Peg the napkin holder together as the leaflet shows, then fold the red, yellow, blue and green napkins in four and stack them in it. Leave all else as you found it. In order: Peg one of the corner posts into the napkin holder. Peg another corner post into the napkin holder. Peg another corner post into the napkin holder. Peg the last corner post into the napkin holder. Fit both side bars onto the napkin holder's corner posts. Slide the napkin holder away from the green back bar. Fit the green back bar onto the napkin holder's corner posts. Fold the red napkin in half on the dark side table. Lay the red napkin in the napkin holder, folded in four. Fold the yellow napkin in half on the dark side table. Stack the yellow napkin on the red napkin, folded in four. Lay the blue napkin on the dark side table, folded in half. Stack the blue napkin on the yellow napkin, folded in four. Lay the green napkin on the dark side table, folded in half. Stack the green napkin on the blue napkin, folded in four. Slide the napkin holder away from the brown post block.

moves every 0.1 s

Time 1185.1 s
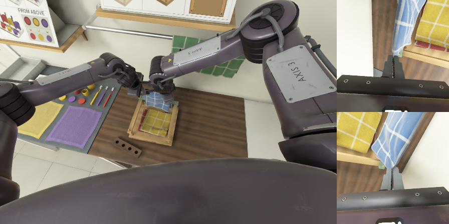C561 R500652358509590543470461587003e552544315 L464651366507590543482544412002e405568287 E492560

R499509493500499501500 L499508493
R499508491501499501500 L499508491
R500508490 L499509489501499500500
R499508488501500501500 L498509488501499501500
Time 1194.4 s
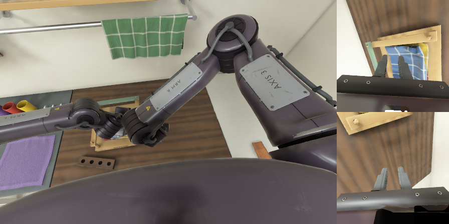C561 R491647314504584554503445584023e536549314 L455647321503583555483555418024e381566263 E492560

Re500500499 Le501510503
Re501500499 Le501507503
R501500499
L501500499
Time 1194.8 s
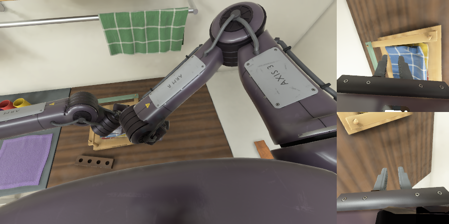C561 R491641314504584555503445584023e535543313 L455641321503583555483555418024e381564264 E492560

hold
hold
hold
R504497504502498501500e504493500 L501497501502501499500
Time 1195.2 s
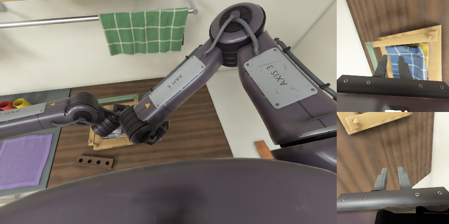C561 R491642315504584555502445584023e535543313 L455642321503583555483555418024e381564264 E492560

R507494509505495503500e508485500 L499494504505502497500
R511489513508492505500e511478499 L497490506508504496500
R513487516510490506503e516473499 L497486508510505495500
R514486518511489506500e523477500 L496485509511505494500
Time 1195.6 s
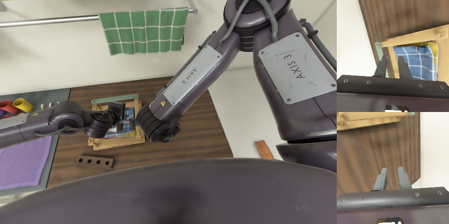C561 R496637322491576565496435576023e540534313 L454637325512576564483565426024e376562254 E492560

R514486518511489506500e530483501 L496485509511505494500
R515486518511489506500e533481499 L496485509511505494500
R514487517510489506500e536480496 L496486509511505495500
R509491509506494504500e540497500 L498491505507503497500
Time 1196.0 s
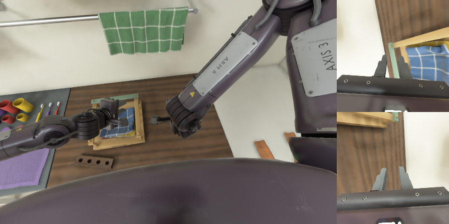C561 R501632329475565572492424565026e553526312 L451631328521565573484576437024e372560241 E492560

R503496502502498501500e541519505 L500496501
Re539530505
R500500499e538532501
Re536533498
